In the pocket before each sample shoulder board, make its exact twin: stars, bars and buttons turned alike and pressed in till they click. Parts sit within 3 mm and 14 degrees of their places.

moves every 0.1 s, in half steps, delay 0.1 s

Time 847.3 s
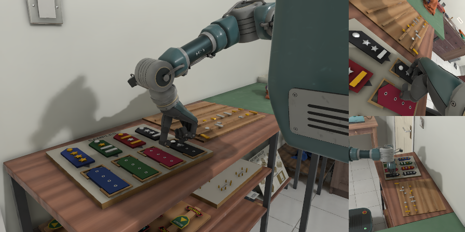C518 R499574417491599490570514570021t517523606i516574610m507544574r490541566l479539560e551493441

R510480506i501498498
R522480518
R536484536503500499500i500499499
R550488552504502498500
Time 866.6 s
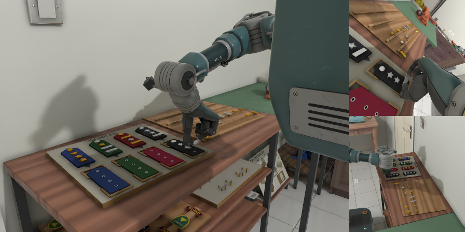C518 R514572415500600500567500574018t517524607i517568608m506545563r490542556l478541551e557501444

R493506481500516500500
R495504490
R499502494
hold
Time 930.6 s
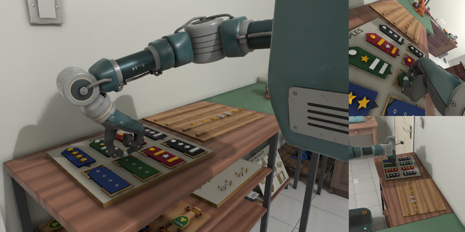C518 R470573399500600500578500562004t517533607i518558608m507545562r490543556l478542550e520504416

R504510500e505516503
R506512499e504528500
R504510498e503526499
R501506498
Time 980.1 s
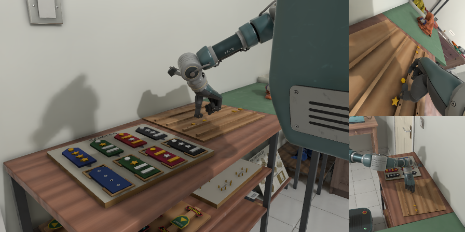C518 R528574480500600500572500569020t517523606i517572607m506543574r490540566l479539559e582488449

hold
hold
R501498498
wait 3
R501502498
R501506498
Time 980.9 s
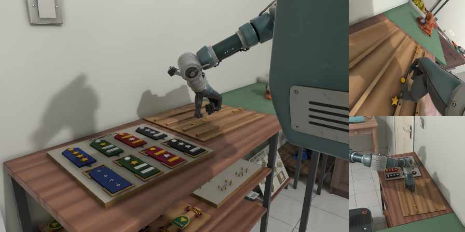C518 R528574480500600500572500569020t517523606i517572607m506543574r490540566l479539559e582488449

R502510497
R500512496
R499508497
hold
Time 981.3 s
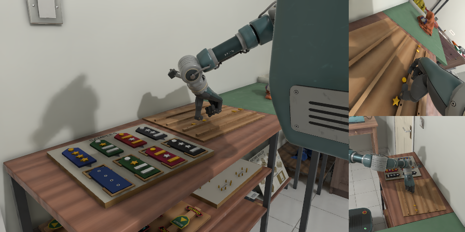C518 R528576480500600500572500569020t517523606i517572607m506543574r490540566l479539559e582490449

R499498497
hold
Rt500503500i500498500
R501504498t500505500i500495500
R501510498
R499510497i500495500
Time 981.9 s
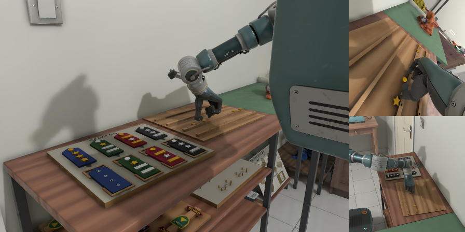C518 R528577480500600500572500569017t517525606i517570607m506543574r490540566l479539559e582490449

R499506497i500495500
Rt500501500
Rt501502500i501495500
Rt501503500i501495500
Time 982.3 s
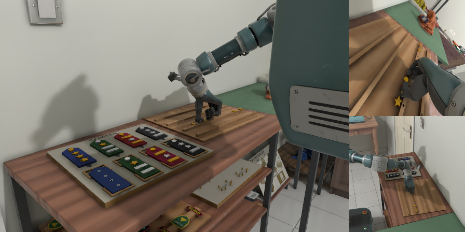C518 R528579480500600500572500569011t517528606i518564608m506543574r490540566l479539559e581491449

Rt500504500
Rt500504500i500495500
Ri500495500
Rt500503500i500495500
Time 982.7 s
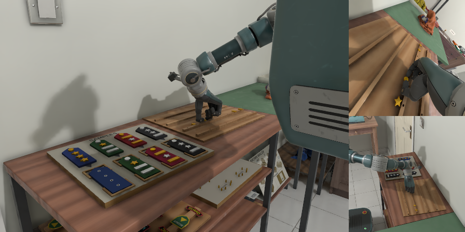C518 R528579480500600500572500569004t518532607i519558608m506543574r490540566l479539559e581491449

Rt500501499i500499499
Rt501503497i501497497m500500498r500500498l500500498
Rm500500497r500500497
Rt500505498i501495498m500500497l501500497
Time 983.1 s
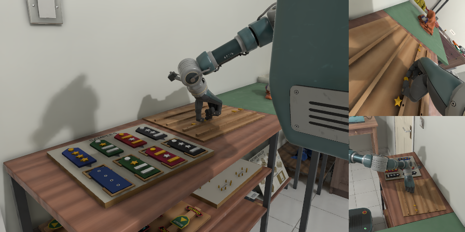C518 R528578480500600500572500569003t518532607i518558608m506543574r490540566l478539559e581491449

Ri501494498m500500497r500500497
R499496497t499503499i500495499m500500497r500500497l501501498
R499492497m500500497l500500498
R500486496i501496498m500500497r499501498l500501498
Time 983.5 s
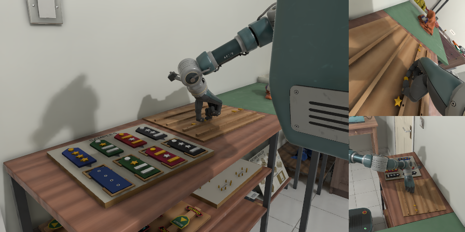C518 R528578480500600500572500569003t518533607i518558608m507543570r491540562l479540556e581491449

R499478494m500501498
R492472486500502500500
R479470473
R466474453501502498500
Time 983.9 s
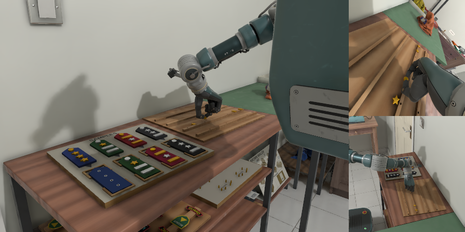C518 R527574479500600500573500569003t517533607i519558609m507544567r490541560l479541554e582489449

R453480436
R442488422500502500500
R437496415
R434498412500502500500
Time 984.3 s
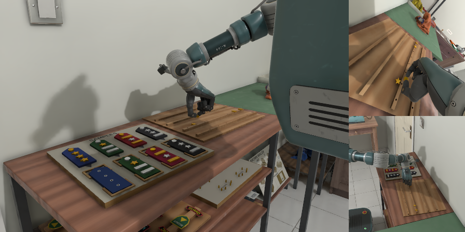C518 R518570467500600500573500568003t517533607i519558608m507544567r490541560l479541554e574488448

R435500411500502500500
R433498410500504500500
R435498411
R435500411
